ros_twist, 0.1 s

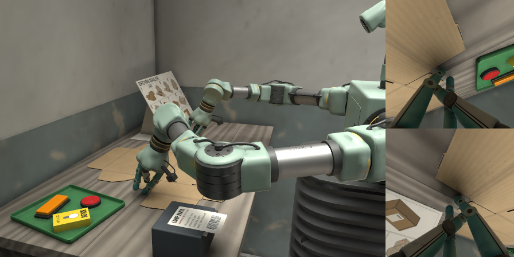R 666 -327 848, 42 1 -91, 0 100 0, 30, tips 0 34 130, 12 13 155, -15 8 155. L 664 147 848, 42 0 -91, 0 100 0, 29, tips 0 -34 130, 11 -12 155, -15 -8 156. Base. Camera 260 904 1286, 29 -91 -29, -95 -31 0

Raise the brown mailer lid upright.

right_twist: {linear: {x: -0.016, y: 0.000, z: 0.003}, angular: {x: 0.00, y: 0.00, z: 0.00}}
right_gripper: {position: 0.030}
right_thumb: {thumb_x: 0.000, thumb_y: 0.000, thumb_z: 0.000}
right_index: {index_x: 0.010, index_y: -0.009, index_z: 0.005}
right_middle: {middle_x: 0.000, middle_y: 0.000, middle_z: 0.000}
left_twist: {linear: {x: -0.015, y: -0.003, z: -0.001}, angular: {x: 0.00, y: 0.00, z: 0.00}}
left_gripper: {position: 0.030}
left_thumb: {thumb_x: 0.000, thumb_y: 0.000, thumb_z: 0.000}
left_index: {index_x: 0.000, index_y: 0.000, index_z: 0.000}
left_middle: {middle_x: 0.000, middle_y: 0.000, middle_z: 0.000}
cmd_vel: {linear: {x: 0.000, y: 0.000}, angular: {z: 0.00}}
